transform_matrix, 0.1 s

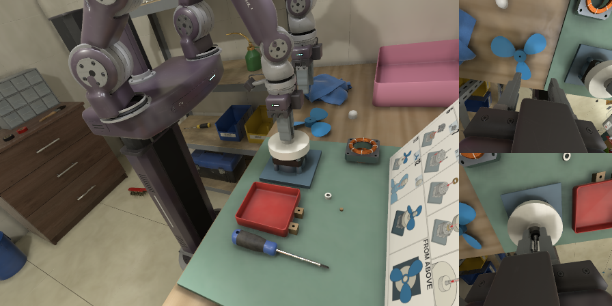R 397 -21 133, 0 0 -100, -1 -100 0, 17. L 404 179 174, -1 -1 -100, -1 -100 1, 51. Base. Camera 584 -545 497, -49 66 -57, 87 43 -24
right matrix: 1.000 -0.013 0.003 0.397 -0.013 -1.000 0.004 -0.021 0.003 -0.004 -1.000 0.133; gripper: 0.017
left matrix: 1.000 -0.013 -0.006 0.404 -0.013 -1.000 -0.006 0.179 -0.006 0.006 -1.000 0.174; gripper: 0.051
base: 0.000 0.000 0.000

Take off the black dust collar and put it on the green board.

right matrix: 1.000 -0.013 0.002 0.397 -0.013 -1.000 0.003 -0.022 0.002 -0.003 -1.000 0.149; gripper: 0.000
left matrix: 1.000 -0.014 -0.006 0.404 -0.014 -1.000 -0.006 0.179 -0.006 0.006 -1.000 0.174
